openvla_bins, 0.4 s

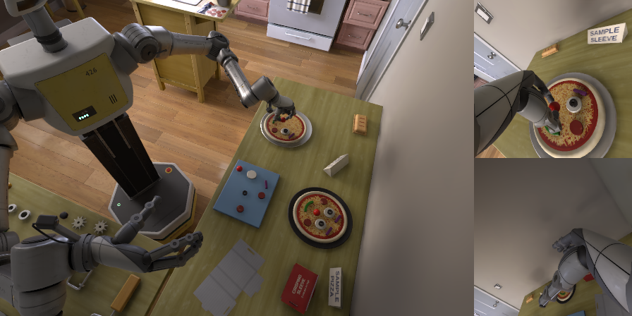R -123 119 501, 66 -52 54, 74 55 -37, 104, tips 9 -10 133, 25 112 135, 7 113 135, -11 113 131. L 218 -181 1209, 1 54 84, -97 20 -11, 9, tips 17 -33 122, 18 -68 124, 7 -48 69, -11 -46 62. Camera 1831, 0 -54 -84

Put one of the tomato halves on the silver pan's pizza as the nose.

128 128 128 128 128 128 255 128 128 128 128 128 128 128 128 128 128 128 128 133 134 159 128 121 119 0 128 128 128 128 128 128 128 128 128 128 128 128
